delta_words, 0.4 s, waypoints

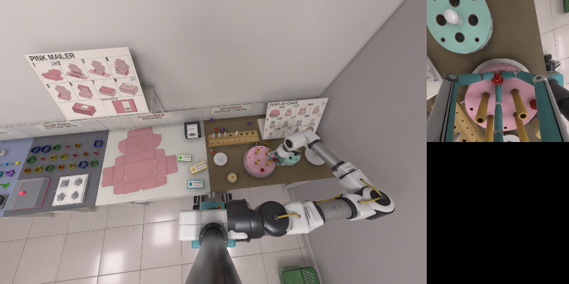R 410 1014 338, 0 100 0, -69 0 -72, 20, tips 0 -16 197, 13 8 198, -14 10 198. Base. Camera 1111, 0 91 42, 100 1 0

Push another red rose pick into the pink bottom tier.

R right 3 down 10 tipnear 1 open 7t500527489i466480482m534478482 B500500500
